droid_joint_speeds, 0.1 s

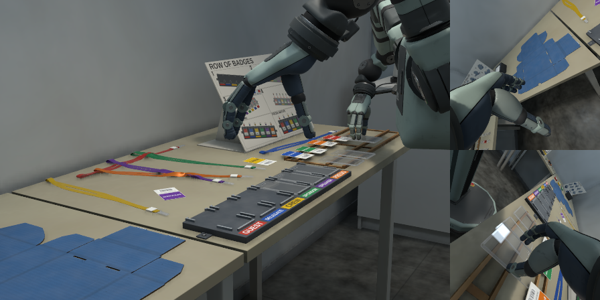R joints 153 51 -78 98 -57 -51 -116, 190 -515 59, 0 0 -100, 37 93 0, 48, tips 12 8 105, 20 68 105, 5 70 105, -9 35 50. L joints 154 2 -86 120 -71 -21 -35, 327 456 271, 0 0 -100, -100 0 0, 81, tips 13 10 103, 18 -89 104, 3 -90 105, -11 -90 102. Torso joints 665. Base. Camera 231 1182 427, 20 -95 -24, -98 -21 -2

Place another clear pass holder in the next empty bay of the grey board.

[-0.22, -0.56, 0.26, 0.80, 0.09, 0.43, -0.10, 0.58, -0.001, -0.009, 0.010, 0.000, 0.000, 0.000, 0.000, 0.000, 0.000, 0.000, 0.000, 0.000, 0.01, -0.01, -0.01, 0.02, 0.00, 0.00, -0.01, 0.00, 0.000, 0.000, 0.000, 0.000, 0.000, 0.000, 0.000, 0.000, 0.000, 0.000, 0.000, 0.000, 0.000, 0.000, 0.000, 0.00]
